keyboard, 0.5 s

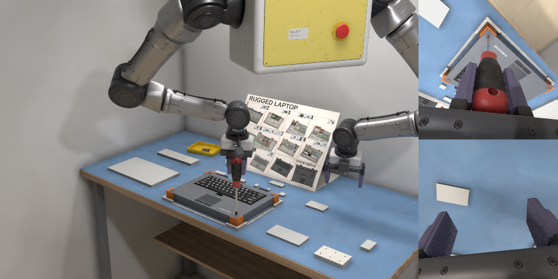R 430 710 1544, 6 98 17, 94 0 -34, 94. L 77 632 1461, -1 100 0, -98 -1 18, 31. Base. Camera 829, 0 34 94, 100 1 0

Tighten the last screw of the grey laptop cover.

L> a1 w1 e63 j1 x9
